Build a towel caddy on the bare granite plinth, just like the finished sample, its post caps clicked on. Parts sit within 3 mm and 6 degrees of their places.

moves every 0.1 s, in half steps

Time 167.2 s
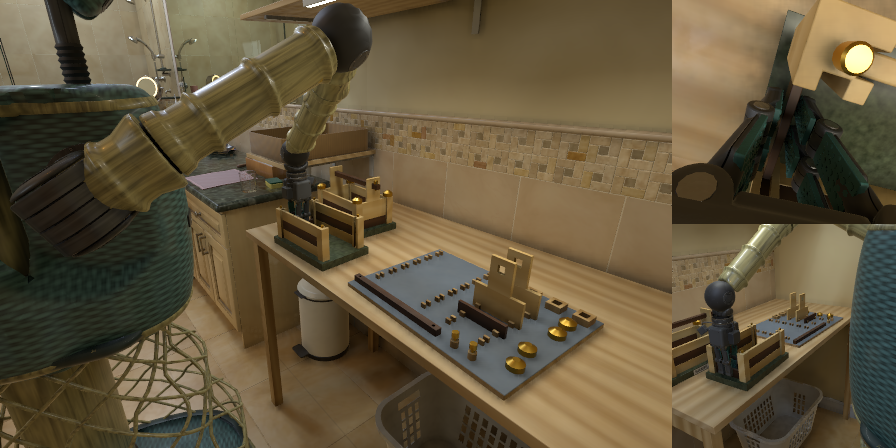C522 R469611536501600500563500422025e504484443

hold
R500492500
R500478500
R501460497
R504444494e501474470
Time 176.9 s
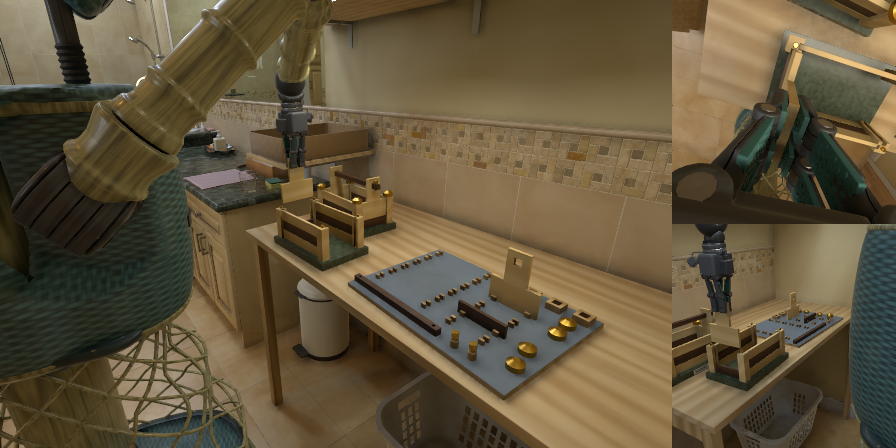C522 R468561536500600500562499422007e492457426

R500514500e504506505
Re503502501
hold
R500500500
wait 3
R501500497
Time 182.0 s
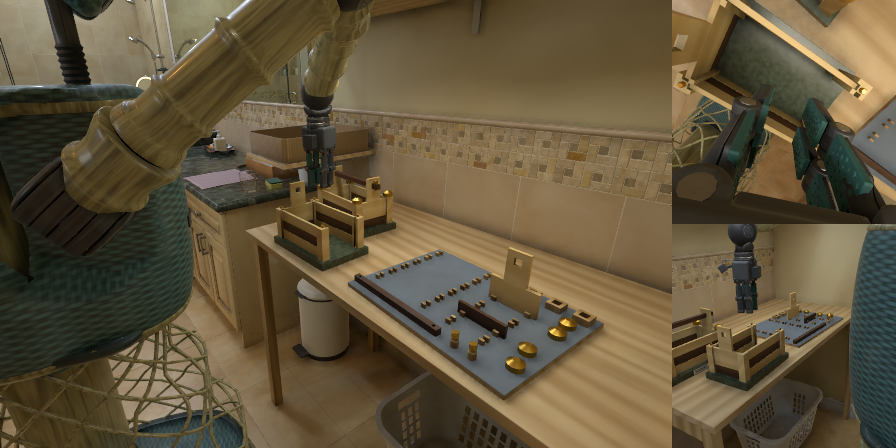C522 R490568509500600500583500444030e508465398

R572516418498470501500e531534408
R568518419500468500500e527536409
R568518419499468498500e523536408
R570520418499470498500e517538410
R570522418498470501500e513540412
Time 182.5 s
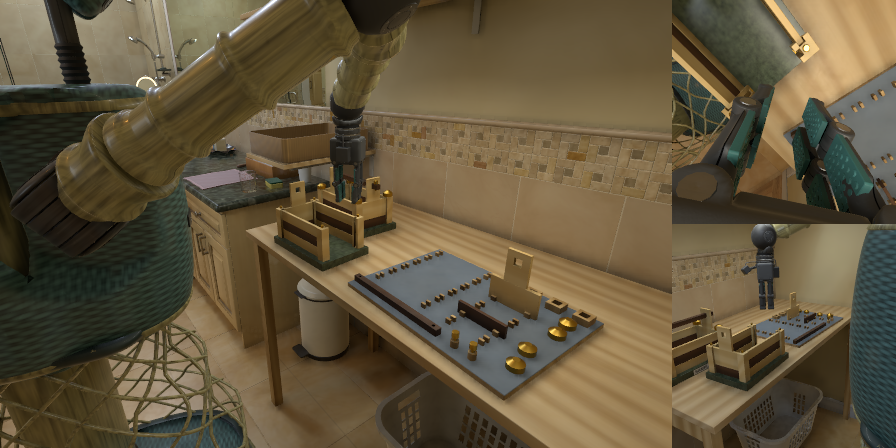C522 R510573487500600500595500470030e515476372

R568522419498468501500e510540415
R568522419499468498500e506540416
R568524417499470498500e501538418
R568526419499470498500e498540421
R569526421499470498500e497542425
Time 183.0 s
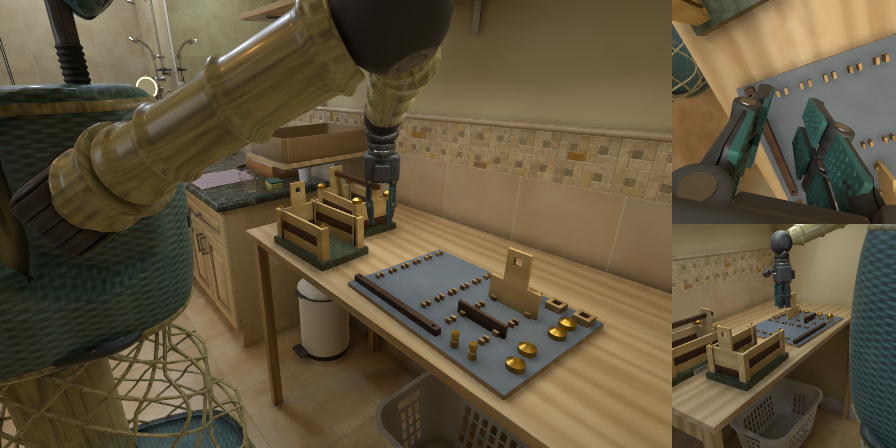C522 R529580464500600500600500499030e516487349

R569526421498468501500e495542426
R569526421498468501500e493542433
R569528421499470498500e490538436
R568530419499470498500e487536439
R568530419499470498500e486536444
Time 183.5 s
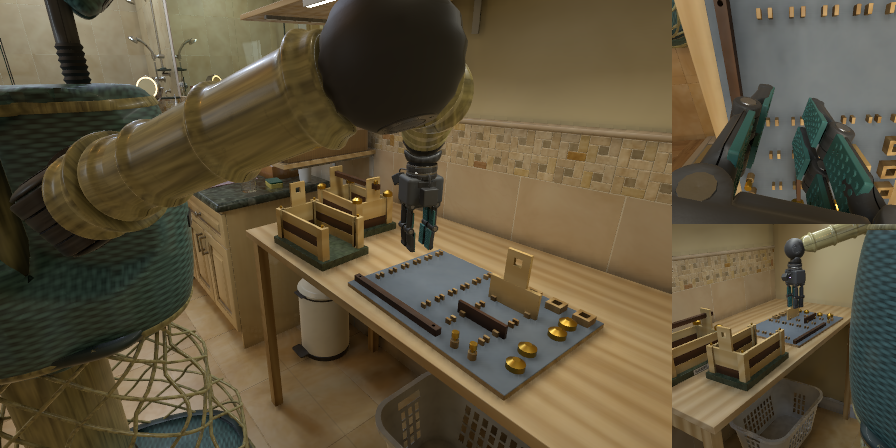C522 R547587442499600500596501528030e513498331

R569530421499470498500e487538447
R568530423499470498500e487534454
R566534424499470498500e489536459
R561534430499476498500e489530466
R557534435499484498500e491526473
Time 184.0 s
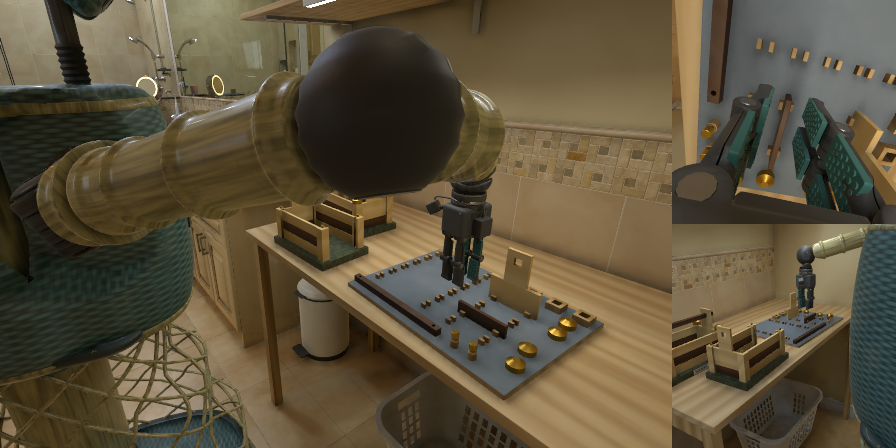C522 R566596421499600500585501553030e510508318

R544530448e496524482
R532528462
R517526482
R504524494
hold
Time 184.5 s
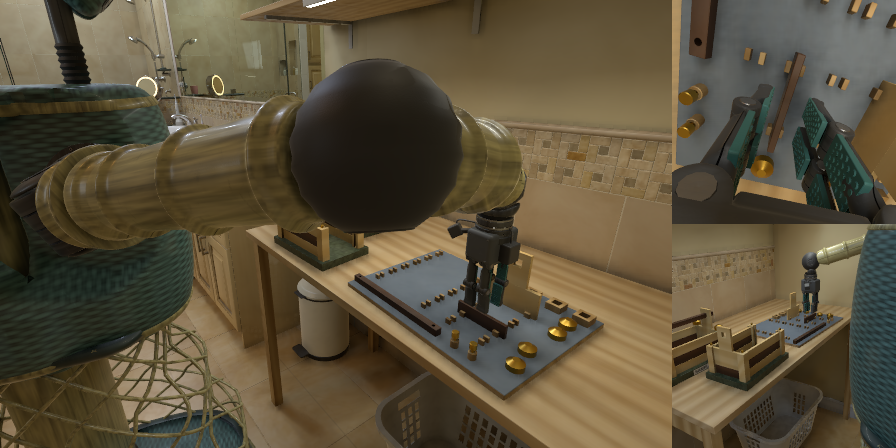C522 R573604412500600499583501555030e509513315

R499502503
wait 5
R499498503
hold
R498498501
hold
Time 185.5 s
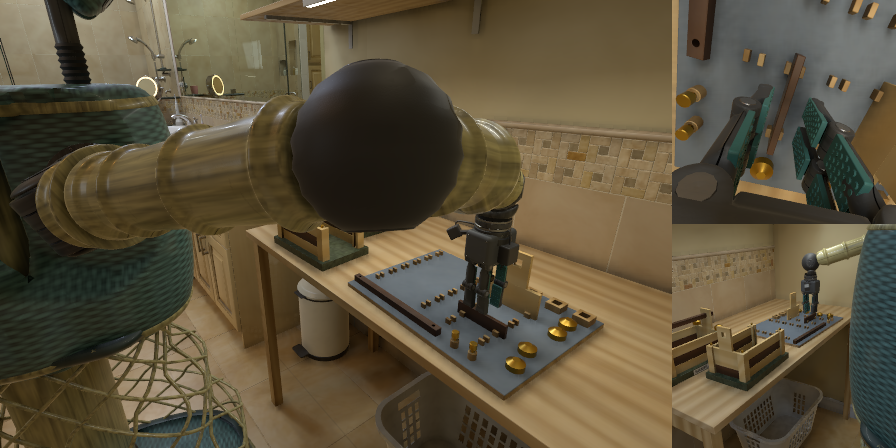C522 R573605412500600499584500555030e509513315

hold
R500510500
R500522500
R500530500
R500532500
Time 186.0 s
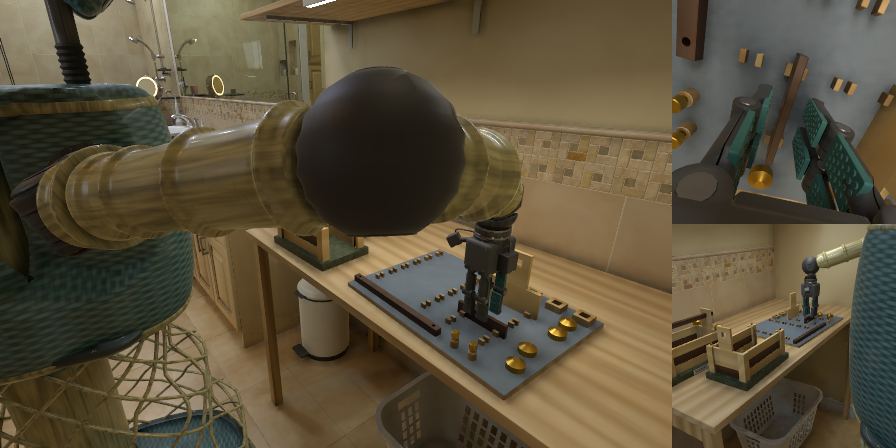C522 R573609412500600499584500555030e510514316

R500528500e508518506
R500520500
R500510500500500500500
hold
hold
R499498503500500500470
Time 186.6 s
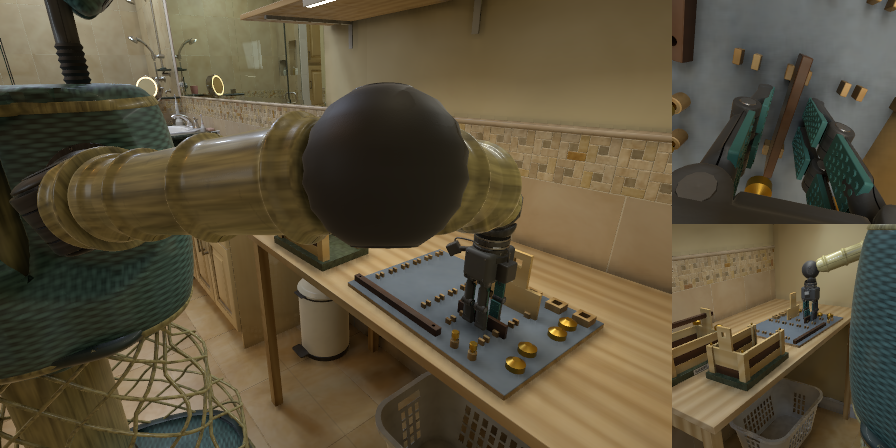C522 R573613412500600499583501555030e511516316

hold
R500500500
hold
R500498500
R500484500
